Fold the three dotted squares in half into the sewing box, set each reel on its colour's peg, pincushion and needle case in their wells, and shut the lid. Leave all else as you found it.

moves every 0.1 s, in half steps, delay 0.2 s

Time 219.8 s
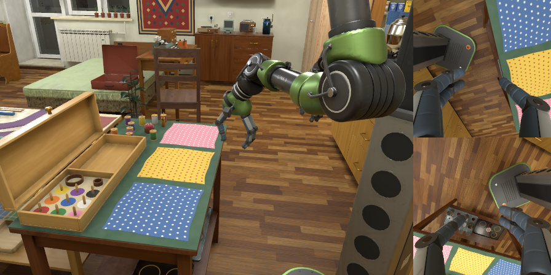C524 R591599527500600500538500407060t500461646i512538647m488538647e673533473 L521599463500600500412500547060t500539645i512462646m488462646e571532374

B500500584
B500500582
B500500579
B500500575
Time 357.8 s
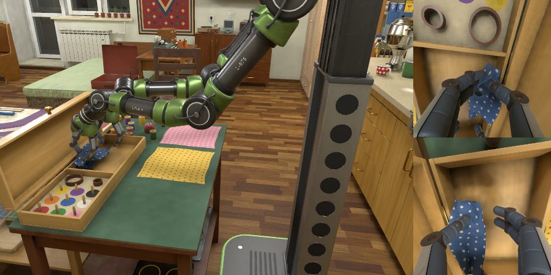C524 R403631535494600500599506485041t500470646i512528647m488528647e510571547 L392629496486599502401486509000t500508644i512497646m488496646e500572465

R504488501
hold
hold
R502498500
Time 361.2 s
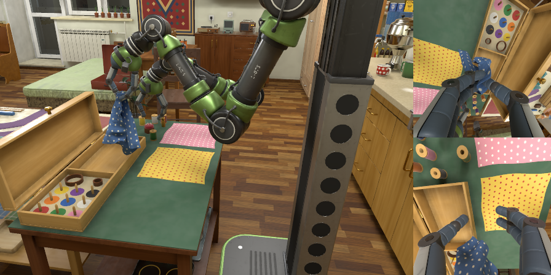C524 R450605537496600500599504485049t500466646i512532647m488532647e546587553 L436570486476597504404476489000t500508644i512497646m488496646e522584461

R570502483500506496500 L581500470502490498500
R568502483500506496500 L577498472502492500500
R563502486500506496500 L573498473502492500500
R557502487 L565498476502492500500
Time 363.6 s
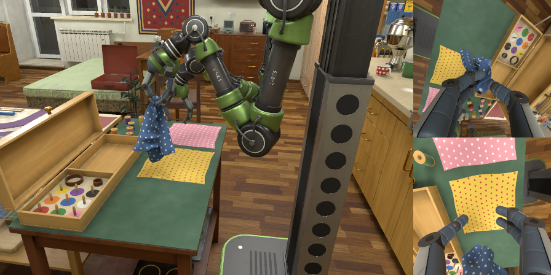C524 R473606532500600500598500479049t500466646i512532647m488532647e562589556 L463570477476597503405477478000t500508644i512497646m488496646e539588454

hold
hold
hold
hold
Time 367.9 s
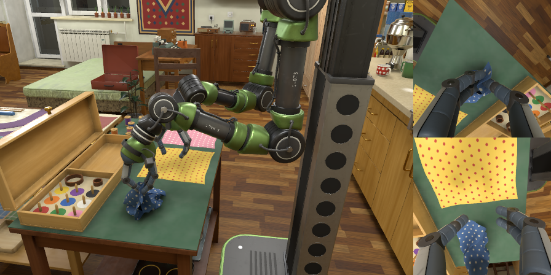C524 R472621489500600500598500479049t500466646i512532647m488532647e550587543 L457619430500600501410500455000t500508644i512497646m488496646e555589448

hold
hold
hold
hold
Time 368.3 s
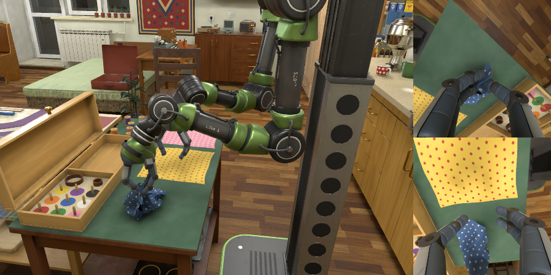C524 R472621489500600500598500479049t500466646i512532647m488532647e550587543 L457619430500600500410500455000t500508644i512497646m488496646e555589448

R502490502e498492498 L502490500e498492500
R502474502e498476498 L502474502e498476500
R502456502e498460498 L502456502e496460500
R502440502e498450498 L502440502e494450499
R502436502e498446496 L502434502e494448499
R502440502e498446498 L502438500e496448499
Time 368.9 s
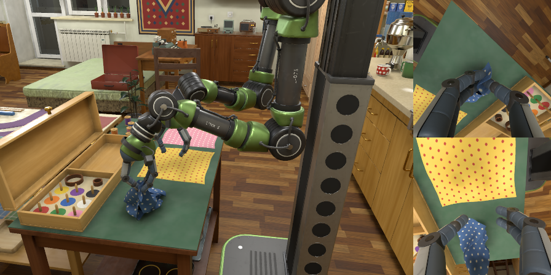C524 R472617489500600500598500479049t500466646i512532647m488532647e550582543 L457614430500600500410500455000t500508644i512497646m488496646e554584448

R502446502e498446498 L502444502e496448500
R502446502e498448498 L502446502e498448500
R502448502e498448498 L502448502e498448500
R502452502e500448500 L502452502e500448500
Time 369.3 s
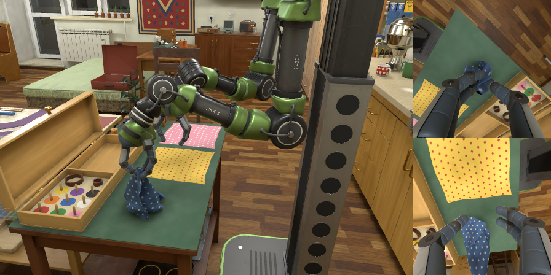C524 R472606489500600500598500479049t500466646i512532647m488532647e550573543 L457604430500600500410500455000t500508644i512497646m488496646e554575448

R502464502e502452502 L502464500e502450500
hold
hold
L502498502
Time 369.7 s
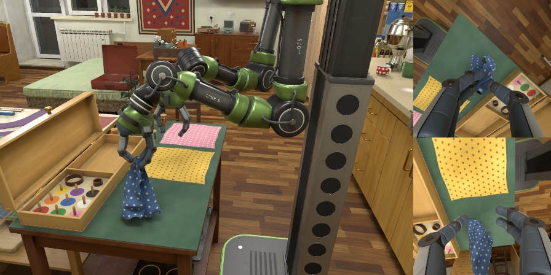C524 R472599489500600500598500479049t500466646i512532647m488532647e550565543 L457597430500600500410500455000t500508644i512497646m488496646e554567448

hold
hold
hold
hold
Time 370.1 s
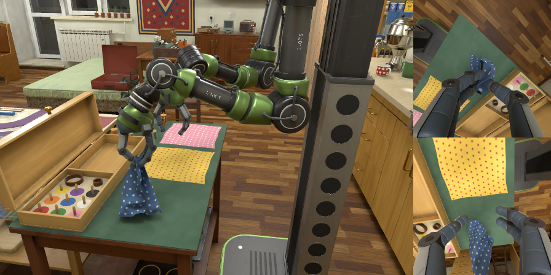C524 R472599489500600500598500479049t500466646i512532647m488532647e550565543 L457597430500600500410500455000t500508644i512497646m488496646e555567448

R506498517499504504500 L504488514500498502500
R510496535497508506500 L503476528500498504500
R517496556493514511500 L504464546501496506500
R521496570492518513500 L505456558501496508500
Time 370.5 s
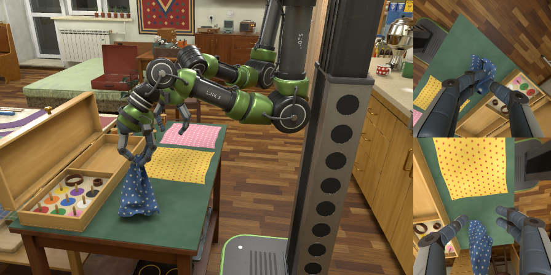C524 R472599489500600500598500478049t500466646i512532647m488532647e550565544 L457596430500600500411500455000t500508644i512497646m488496646e555567448

R524496578490520515500 L504450564501494510500
R523496574490520517500 L504448568503494510500
R520496562488520518500 L502448566503492510500
R516496546488520518500 L502450564503492510500
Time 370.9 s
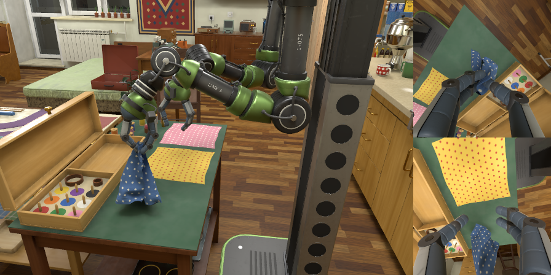C524 R475598501491599495594507468049t500466646i512532647m488532647e561567555 L457589440494600500412495453000t500508644i512497646m488496646e556567447

R510496529486522518500 L498454561503490508500
R506496513486522520500t500499500i500501500m500501500 L495456559503490508500
R503496506484522520500 L491456556503490508500
R500498502485524522500 L489454556503488510500
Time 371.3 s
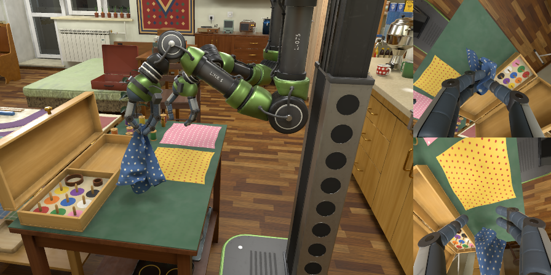C524 R477597509480597489589513456049t500466646i512532647m488532647e569566561 L457580451489599501415491448000t500508644i512497646m488496646e553567447

R500496502481524523500 L487456554503486510500
R500496502479526525500i500501500m500501500 L485458554505484509500
R499496504477524525500 L485462554505484507500
R499498504475524525500t500499500 L482466553505486505500
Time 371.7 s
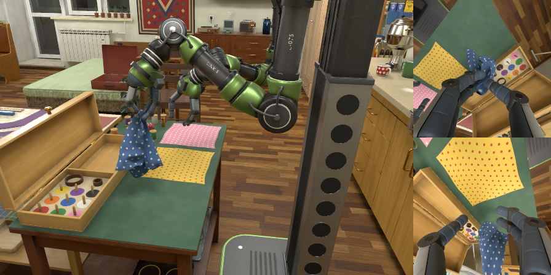C524 R477597509466592483579519442050t500466646i512533647m488533647e573566565 L454573460483599502419488442000t500508644i512497646m488496646e547567449

R496498502475524525500 L482472551504486503500
R496498502473522524500i500501500m500501500 L482478549504486501500
R494498503473520524500t500499500 L484486548504484501500
R497498504471520524500t500499500i500501500m500501500 L486492550502484502500
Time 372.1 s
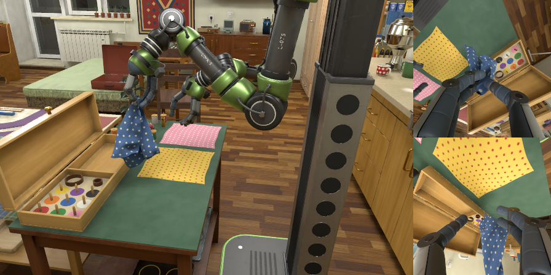C524 R476596509450583477567521429051t500465646i512533647m488534647e577565570 L451568469480598503425487435000t500508644i512497646m488496646e539566453

R496498502471518524500i500501500 L486494550502484500500
R496500502470516522500t500499500i500501500m500501500 L486496550504484500500
R494500503472512520500 L484496550504482500500
R494500503474510517500t500499500i500501500m500501500 L484496550504482500500
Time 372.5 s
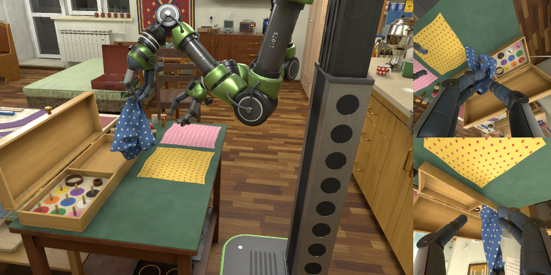C524 R474596510436571470556516419053t500464646i512534647m488534647e580564574 L448566478479598502432487428000t500507644i512497646m488496646e533564457

R494498503474510517500 L486496548504482500500
R496498502476508515500 L487496544504484500500
R496498500478506515500 L489496540504486500500
R498498500481504512500i500501500m500501500 L490498535504488500500
